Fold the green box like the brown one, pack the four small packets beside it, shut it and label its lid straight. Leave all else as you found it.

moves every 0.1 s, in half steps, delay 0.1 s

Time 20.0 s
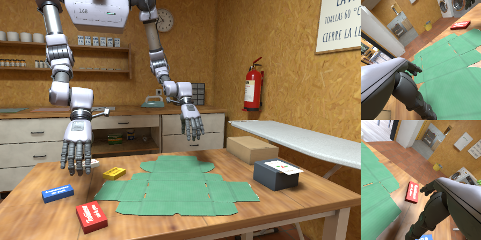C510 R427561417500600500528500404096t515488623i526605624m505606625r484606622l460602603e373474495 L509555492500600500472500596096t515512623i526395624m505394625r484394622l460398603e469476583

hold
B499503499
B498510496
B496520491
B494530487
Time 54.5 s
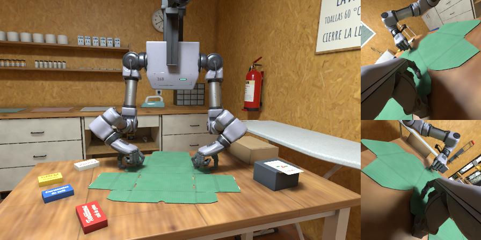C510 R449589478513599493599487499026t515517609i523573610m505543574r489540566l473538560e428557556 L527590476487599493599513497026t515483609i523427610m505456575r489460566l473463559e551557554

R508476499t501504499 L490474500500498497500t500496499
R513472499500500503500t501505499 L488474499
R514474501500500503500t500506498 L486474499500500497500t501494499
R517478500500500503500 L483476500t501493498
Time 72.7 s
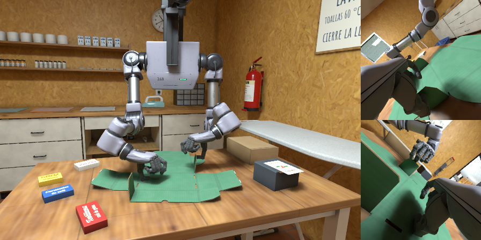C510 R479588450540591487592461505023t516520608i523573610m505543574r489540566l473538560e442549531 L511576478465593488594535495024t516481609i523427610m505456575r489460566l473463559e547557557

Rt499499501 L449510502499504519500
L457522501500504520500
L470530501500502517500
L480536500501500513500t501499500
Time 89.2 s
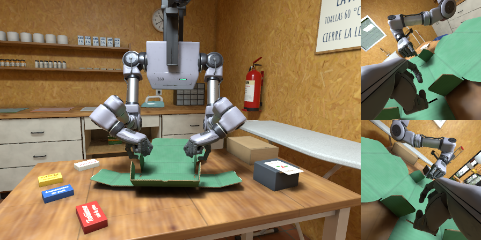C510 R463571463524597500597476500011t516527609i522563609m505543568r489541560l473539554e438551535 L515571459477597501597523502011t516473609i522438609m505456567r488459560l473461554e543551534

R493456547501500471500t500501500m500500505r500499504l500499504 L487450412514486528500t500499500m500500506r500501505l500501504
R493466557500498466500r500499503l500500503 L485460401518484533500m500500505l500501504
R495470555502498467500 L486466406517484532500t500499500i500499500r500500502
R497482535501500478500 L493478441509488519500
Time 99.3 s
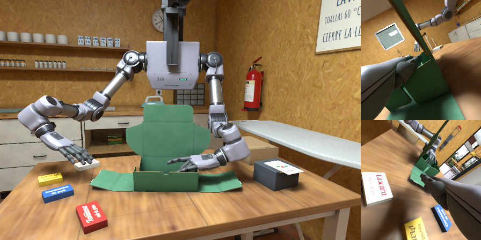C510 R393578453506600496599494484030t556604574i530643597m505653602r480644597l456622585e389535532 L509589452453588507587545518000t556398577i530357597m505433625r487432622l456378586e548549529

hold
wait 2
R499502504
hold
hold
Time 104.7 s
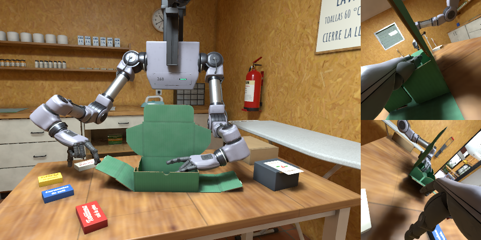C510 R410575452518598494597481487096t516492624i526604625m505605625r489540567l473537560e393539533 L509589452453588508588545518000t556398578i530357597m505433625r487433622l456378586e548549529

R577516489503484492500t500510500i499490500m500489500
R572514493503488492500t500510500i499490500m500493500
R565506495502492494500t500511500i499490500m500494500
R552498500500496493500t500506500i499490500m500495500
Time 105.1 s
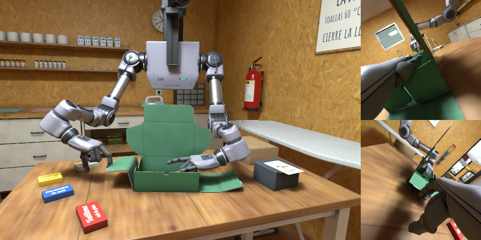C510 R427577450525597499597475497065t515507625i524589626m505585625r489540566l473537560e407541526 L509589452453588508588545518000t556398578i530357597m505433625r487433622l456378586e548549529

R546494501500498490500t500505500i499490500m500495500
R538494503501500488500t500503500i500497500m500497500
R532492503501500486500t500503500i500498500
R532492503500500483500t500501500i500501500m500503501
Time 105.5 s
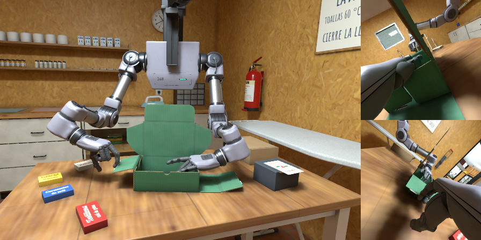C510 R434576449531595499595469497049t515512625i523576625m505575624r489540566l473537560e409542526 L508589452453588508587545518000t556398578i530357597m505432625r487433622l456378586e548549529

R535492503500500480500t500502500i500505500m500506502
R538490503500500480500i501508500m500509502 Lm500500502
R538490503500500480500i501512501m500512503 Lm500502502r500499501
R538490503500500480500i501514501m500513503 Lt500500501m500505502
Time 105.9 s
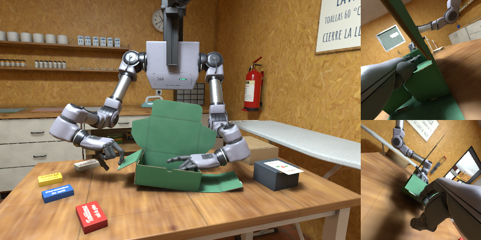C510 R440574449543590498590457497042t515514625i523571624m505571623r489540566l473537560e409543527 L508587452451587507586548517000t556399578i530357597m505432623r487433621l456378586e549549529

R538490503500500480500i501514501m500515503 Lm500507501r500499502
R529494504500500483500i500501500m500501500 Lm500501500
R528496503499500484500i500496500m500496499 Lm500498500r500501499
R530498502499500484500 Lm500494500
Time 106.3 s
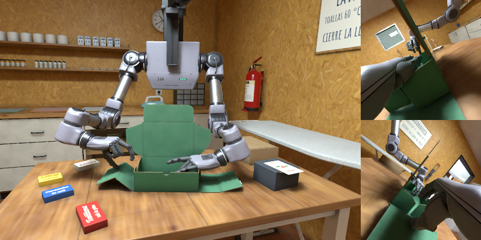C510 R448571449555583498583445497054t515514625i524583625m505584626r489540566l473537560e411544527 L509589452453588507587546518000t555398579i530357597m505436625r487432623l456378586e549549529

R532498503499500484500 Lm500492501
R534502505501500486500t500505500m500499500 Lm500496500
R542508503501500486500t500510500 Lm500501500
R546510504499498487500t500513500 Lm500503500
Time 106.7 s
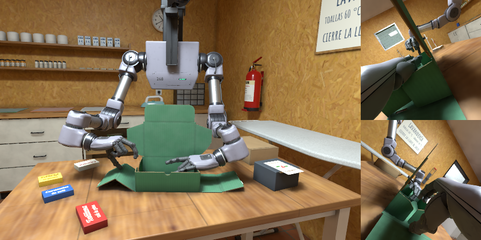C510 R453570449562578498578438498061t514504624i523580625m505580625r489540566l473537560e413544528 L508589451453588507588545518000t555398579i530357597m505429625r487433621l456378586e548549529

R545510506t501516500 Lm500503500
R543510506501496498500t502516499 Lm500502500
R544512507500494503500t502518499 Lm500499502
R544512507501496508500t503519499 Lm500498503
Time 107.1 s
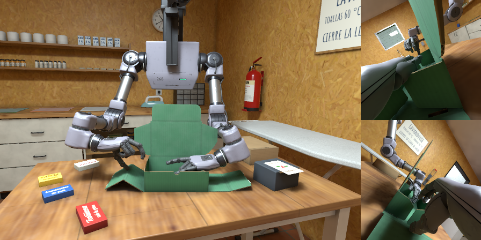C510 R460570449562578499578438500060t513505624i523580625m505580625r489540566l473537560e418545527 L508589451452587508587546518000t555399579i530357597m505436623r487433621l456378586e549549529

R541516508501498516500t503523499 Lm500496503
R539522508500498520500t503526499 Lt500501501m500494503
R537526510501498523500t503528498 Lt500501502m500492504
R536528509501498526500t503530498
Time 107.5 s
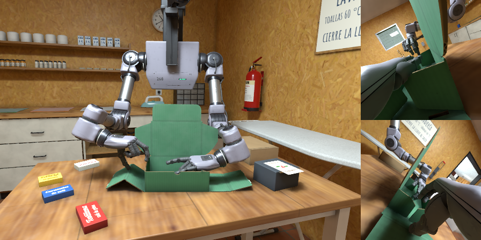C510 R462571449545589499589455500062t514503624i523580625m505580625r489540566l473537560e425546526 L508589451452587508587546518000t555399579i530357597m505436623r487433621l456378586e549549529

R533528509502498524500t504533497 Lm500496503
R531528508502498524500t505535496 Lm500496503
R530528507501498526500t505538496
R529524508500498517500t505540495
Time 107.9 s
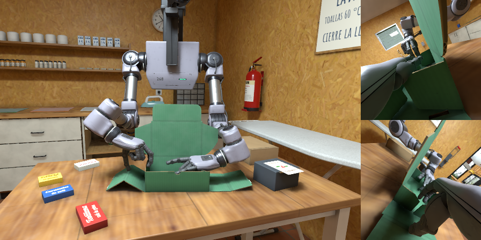C510 R464575449522598499598478500063t513502624i523580625m505580625r489540566l473537560e437546525 L508589451452587508587546518000t555400581i530357597m505434624r487433621l456378586e549549529

R523518509502498504500t505542494
Rt505543493
R519512508
Rt506542492
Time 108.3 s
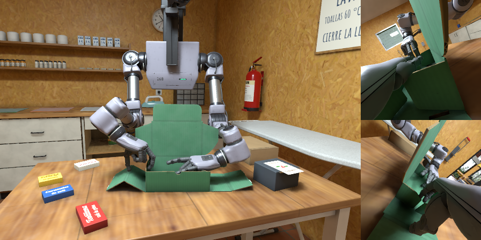C510 R464576449513599499599487500061t513504624i523580625m505580625r489540566l473537560e443545525 L508589451452587508587546518000t555400581i530357597m505435624r487433621l456378586e549549529

hold
hold
Rt506541492
R520514510
R513506507500498493500
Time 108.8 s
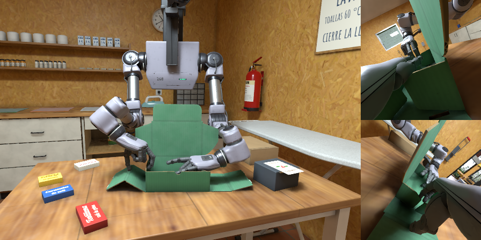C510 R464576449513599499599487500059t513506624i523580625m505580625r489540566l473537560e443545525 L508589451452587508587547518000t555400581i530357597m505435624r487433621l456378586e549549529

R505498504501500496500
R500484503501500498500t506537492
R495474504t505532493 Lm500497502
R486468505501500496500t504522494 Lm500495503
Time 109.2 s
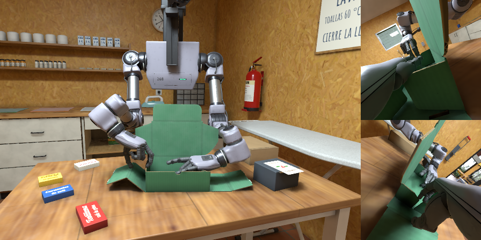C510 R462573448511599498599489499043t516522623i523580625m505580626r489540566l473537560e443545524 L509589451452587508587546518000t555400581i530357597m505434624r487433621l456378586e549549529

R466464505t502508498
R437472501500502497500t498482506 Lm500496503
R413490501500504500500t496474507 Lm500497503
R398506505500506500500t496476505 Lm500498502
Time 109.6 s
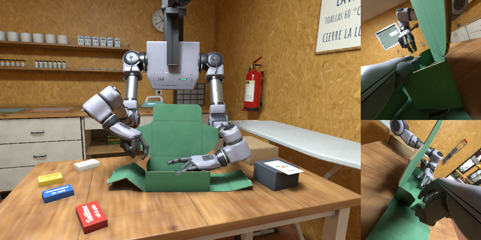C510 R456566448513599498599487499026t519539620i523580625m505580626r489540566l473537560e435544522 L509589452452588508587546518000t555400581i530357597m505432625r487433621l456378586e549549529

R393510504498506499500
R388514505498506499500t499494500
R389514504500506500500
R393512504500506500500
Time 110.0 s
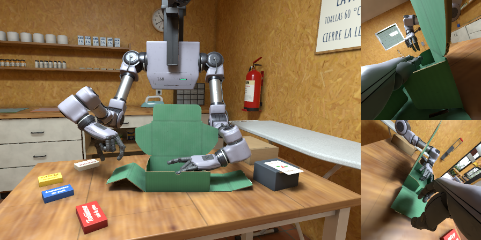C510 R434567448513599496599487495049t515515624i523580625m505580626r489540566l473537560e414543525 L509589452452587508587546518000t555400581i530357597m505433625r487433621l456378586e549549529

R390512502498506499500
R393512504498506499500
R399512503
R435508505500504500500
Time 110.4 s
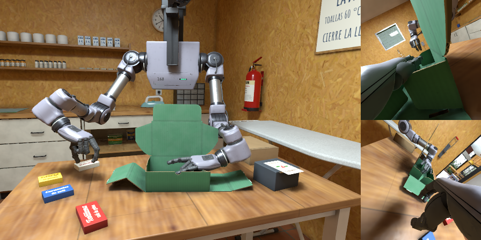C510 R411570448514599495599486491050t515514624i523580625m505580626r489540566l473537560e397537527 L509589452452587508587546518000t555400581i530357597m505433625r487433621l456378586e549549529

R478502504500502500500
hold
Lm500499500
hold
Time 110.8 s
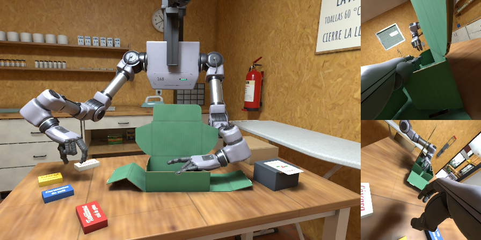C510 R403570448514599495598485489050t515514624i523580625m505580626r489540566l473537560e392534527 L509589452452587508587546518000t555400581i530357597m505432625r487433621l456378586e549549529

hold
Rt516505501i501510500m500504501r500500501 Lm500500501
Rt542528493i503529495m500518503r500501518l500500506
Rt552551477i505547485m500546496r499523546l499507527 Lm500499502
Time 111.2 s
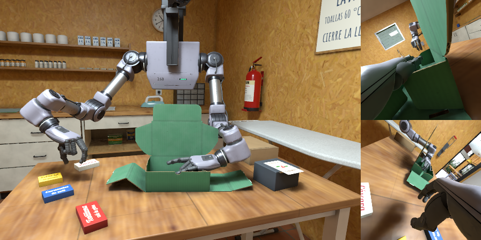C510 R403570448514599495598486489051t518515625i524582626m505581626r489540566l473537560e392534527 L509589452453588508587545518000t555400581i530357597m505433624r487433621l456378586e549549529

Rt536567461i505550474m500561481r494574547l492543543
Rt503563457r491600513l484578523
Rt486541472i502515486r493579485l484576496
Rt486518488i501506494m500510491
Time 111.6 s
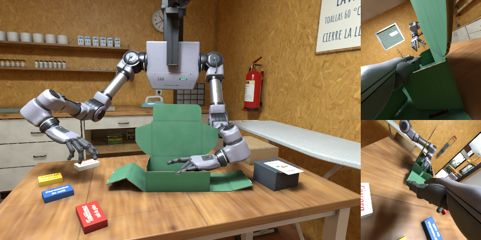C510 R403570448514599495598486489042t574583588i530638603m505642613r484607620l465578605e392534527 L509589452452587508587546518000t555400581i530357597m505433625r487433621l456378586e549549529

Rt494505497m500507493r499510491
R499508504t495504498m500506494r500503496
R505544504499500504500i500501499l500501499
R511580505500500507500i500501498m500501499
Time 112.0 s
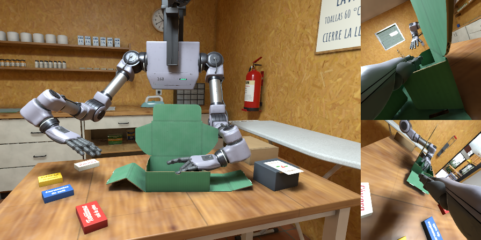C510 R403571448514599495598486489031t559602575i530644597m505652603r480644599l456622586e392535527 L509589452452587508587546518000t555400581i530357597m505433625r487433621l456378586e549549529

R517596507503500507500r500501499
R514590508501500506500
R513570507499500504500i500501498l500500499
R515550506i500501498
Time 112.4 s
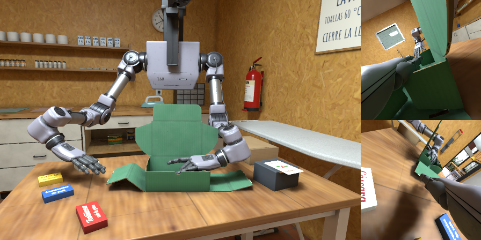C510 R406589449510599495599490489029t556604574i530642598m505653602r480645597l456622585e400539527 L509589452452587508587546518000t555400581i530357597m505433625r487433621l456378586e549549529

R522526504l500500499
R529508504
R531500505l500500501
R533498506
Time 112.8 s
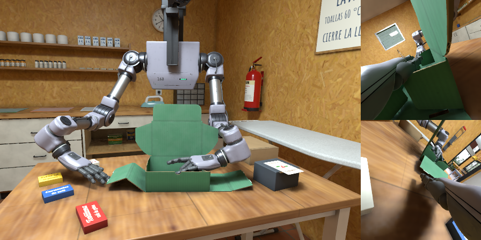C510 R411596449509599495599491489028t556604574i530641600m505653602r480645597l456622585e404541527 L509589452452587508587546518000t555400581i530357597m505433625r487433621l456378586e549549529

R525476506501500496500
R519452504499500492500
R519442504500500490500l500500499
R525446503500500490500
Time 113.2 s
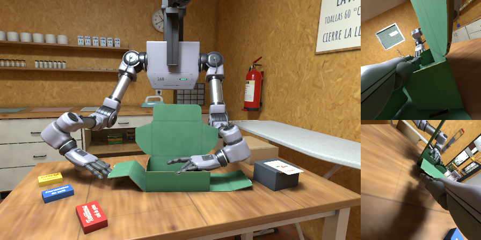C510 R417590450511599494599488489028t556604574i530641600m505653602r480645597l456622586e406543529 L509589452452587508587546518000t555400581i530357597m505433625r487433621l456378586e549549529

R534452505500500490500l500500499
R540458507500500493500
R545464506500498493500
R549468504500498493500
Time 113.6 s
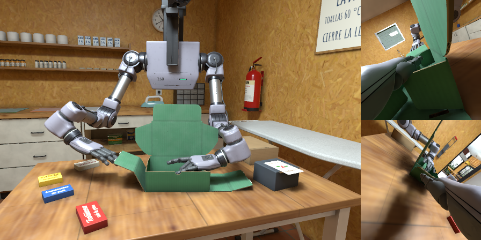C510 R424579450518598494598482489028t556604574i530641600m505653602r480645597l456622585e406544531 L509589452452587508587546518000t555400581i530357597m505433625r487433621l456378586e549549529

R554476504499500494500
R558484505499500494500
R560490506499500494500
R560494506499500494500m500501499
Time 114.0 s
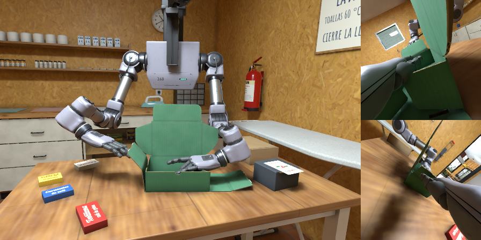C510 R436574450522597494597478490028t556604574i530641600m505653603r480645597l456622585e412546531 L509589452452587508587546518000t555400581i530357597m505433625r487433621l456378586e549549529

R560502506502500494500
R558510505501500496500m500501498
R551520505500500497500
R541526505500498497500m500502498
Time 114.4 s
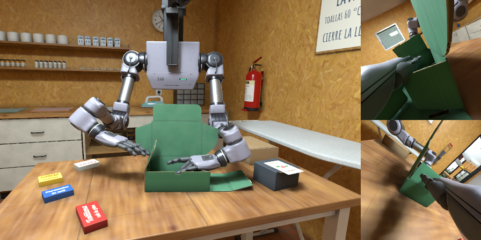C510 R450574451526596494596474490028t556604574i530641600m505653603r480645597l456622585e423548531 L509589452452587508587546518000t555400581i530357597m505433625r487433621l456378586e549549529

R522518504m500501499
R506506505500500500500
hold
hold
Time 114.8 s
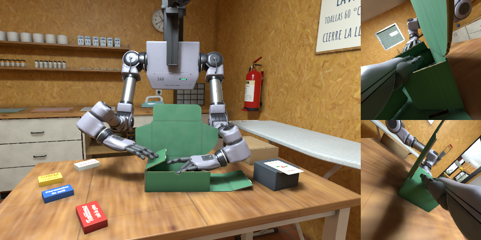C510 R456577451528596493595472490029t556604574i530641600m505654601r480645597l456622585e428549532 L509589452452587508587546518000t555400581i530357597m505433625r487433621l456378586e549549529

R462500502i500503496
R424496499500500503500i500503495m500500501
R402498499501500506500i500503495 Lm500501500
R410500499501500506500i500503496m500497503
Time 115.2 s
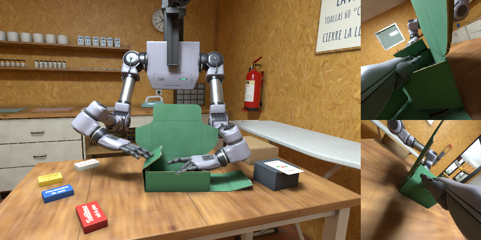C510 R448576450527596493596472490030t556604574i530641600m505656599r480645597l456622585e421548532 L509589452452588508587546518000t555400581i530357597m505432625r487433621l456378586e549549529

R411500500501500508500i500500499m500497503
R411496500502500511500 Lm500499501
R413494501502500511500 Lm500499502
R420492501502500511500i500501499m500501499 Lm500498502
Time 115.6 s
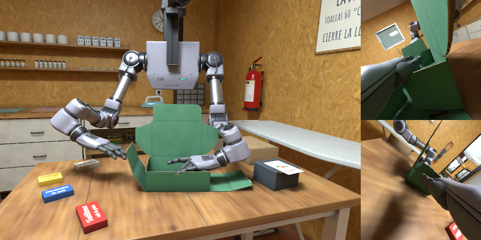C510 R428576450522597494597478490027t556604574i530640602m505652603r480645597l456622585e407544530 L509589452452587508587546518000t555400581i530357597m505433625r487433621l456378586e549549529

R449494502i501504495
hold
hold
hold
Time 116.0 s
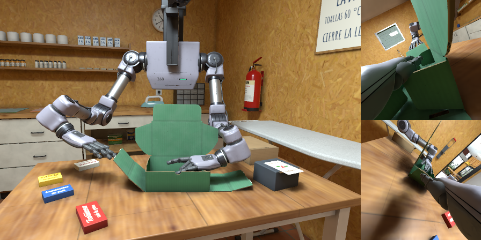C510 R417574449517598495598482490028t556604574i530640601m505653602r480645597l456622585e400540529 L509589452452587508587546518000t555400581i530357597m505433625r487433621l456378586e549549529

hold
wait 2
R496502505
hold
hold
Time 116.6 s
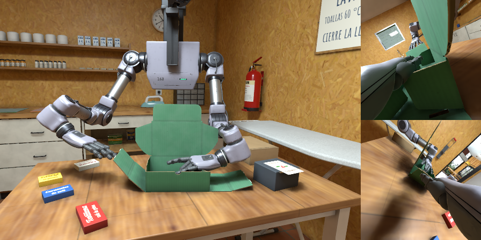C510 R417574449517598495598482490028t556604574i530640601m505653602r480645597l456622585e400540529 L509589452452587508587546518000t555400581i530357597m505433625r487433621l456378586e549549529

hold
Rt503498501i500502497
Rt518481511i499494506m500494506r501491509l500499502
Rt521453530i498482515m500479516r505453523l504481515
Rt500425544i497473519m500467520r508410505l513438514
Rt457410540i497475515m500462516r507411465l516420483
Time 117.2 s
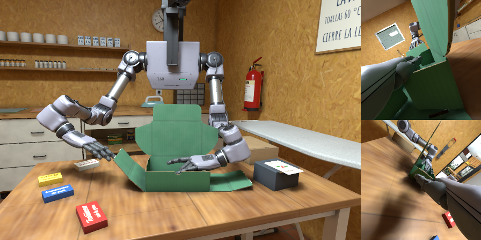C510 R417574449517598495598482490037t572586585i529632609m505645609r482630610l457618590e400540529 L509589452452587508587546518000t555400581i530357597m505433625r487433621l456378586e549549529

Rt446429522i498485508m500474508r504445450l512441462
Rt455458504m500486503r501484465l504477462
Rt478481497r500498489
Rt489492498r500500494l500500494
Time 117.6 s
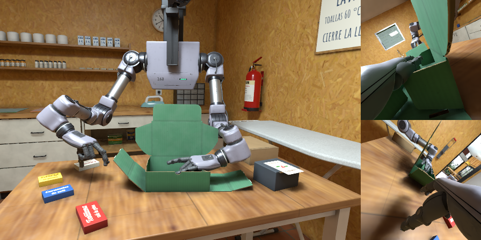C510 R417574449517598495598482490096t526495625i526606624m505608625r489540572l473538566e400540529 L509589452452587508587546518000t555400581i530357597m505433625r487433621l456378586e549549529

Rl500500498 Li499505506m500500501
Li499504505
Li499509509m500499501
Li499511510
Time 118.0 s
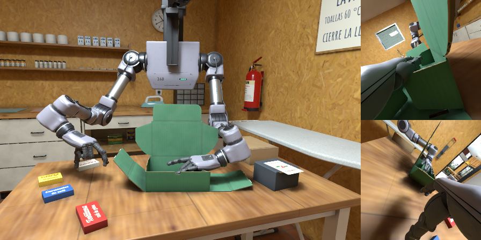C510 R417574449517598495598482490096t515488623i526604625m505606626r489540566l473538560e400540529 L509589452452587508587546518000t555400581i530360601m505433625r487433621l456378586e549549529

Li499512510
Li499512509m500498502
Li499513508
Li499513507m500498503
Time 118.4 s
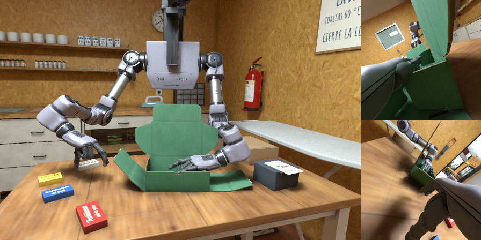C510 R417574449517598495598482490096t515488623i526604625m505606626r489540566l473538560e400540529 L509589452452588508587546518000t555400581i528375614m505433625r487433621l456378586e549549529

Li499514506
Li499514505
hold
hold
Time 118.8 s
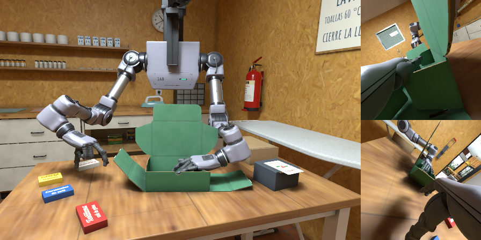C510 R417574449517598495598482490096t515488623i526604625m505606626r489540566l473538560e400540529 L509589452452587508587546518000t555400581i526391621m505433626r487433621l456378586e549549529

R530508499501494498500t500508502i500496501m500497500
R561514497502488494500t500512502i499493501m500493500
R576516498504486491500t500514501i499491500m500490500
R570516499504486491500t500511500i500494499m500489500 Li499515502m500500499
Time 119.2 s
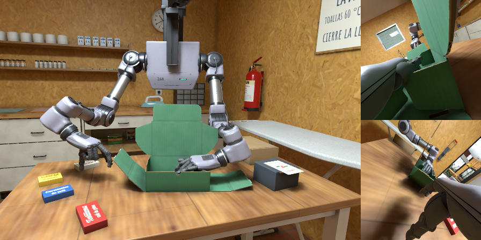C510 R424576449519598496598480494091t515494625i525598627m505603626r489540566l473538560e405542527 L509589452452587508587546518000t555400581i526396623m505433626r487433621l456378586e549549529

R560508499503490492500t500509500m500489500
R552500503502494494500t500509500i500496499m500489500 Li499515502m500499498
R545496506500498493500t500505500i499493500m500490500 Li499512501
R538494505500500490500t500504500i499491500m500495500 Li499511501m500499501
